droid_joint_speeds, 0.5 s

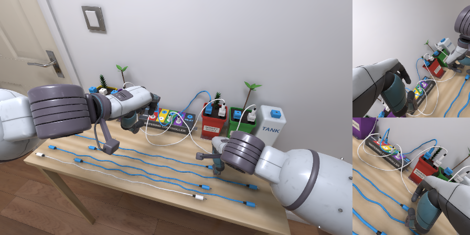R joints 118 47 -84 119 51 -78 69, 729 -91 38, 0 0 -100, 99 12 0, 10, tips 25 37 133, 26 80 135, 8 54 93. L joints 120 62 -67 135 48 -72 52, 689 156 240, 43 -1 -90, -84 36 -41, 12, tips 24 -35 133, 26 -81 135, 8 -54 93. Torso joints 283. Base. Camera 334 -27 578, 74 18 -65, 25 -97 2

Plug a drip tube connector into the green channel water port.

[-0.09, -0.02, -0.06, -0.02, -0.15, 0.00, 0.13, 0.92, 0.000, 0.000, 0.000, 0.000, 0.000, 0.000, 0.000, 0.000, 0.000, -0.01, 0.00, 0.00, 0.00, -0.01, 0.00, 0.00, 0.89, 0.000, 0.000, 0.000, 0.000, 0.000, 0.000, 0.000, 0.000, 0.000, 0.003, 0.000, 0.000, 0.000]
